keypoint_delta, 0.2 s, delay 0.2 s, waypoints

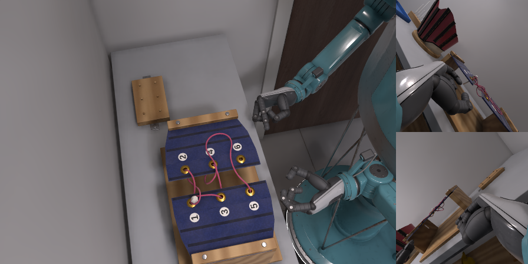R 153 862 539, -21 0 -98, -98 -1 21, 0, tips 21 44 80, 18 47 124, 6 44 74. L 164 815 361, -91 -6 41, 41 0 91, 14, tips 17 -26 106, 17 -67 107, 6 -44 75. Base. Camera 1674, -2 85 52, 100 3 0

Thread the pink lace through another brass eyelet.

R500500500t501501501i500501500m500500500 L498533495507492509501492502t500500500i500500500m500500500 B500500500
